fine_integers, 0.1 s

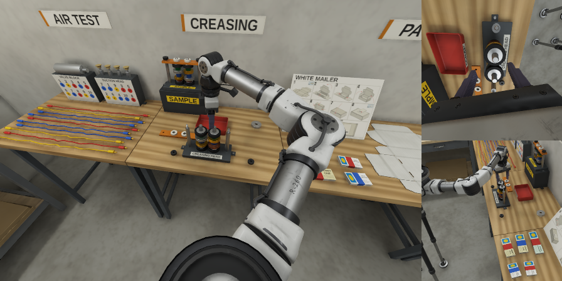R 786 86 1041, 1 0 -100, -98 -22 -1, 68. Base. Head 8 45. Camera 250 11 1457, 70 10 -71, 14 -99 0
78577,8566,104068,-24462,19585,-42,6771,0,0,0,1382,7847

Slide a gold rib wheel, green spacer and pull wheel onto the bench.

77817,6981,103585,-24592,19469,-17,6771,16,-3,-3,1392,7846
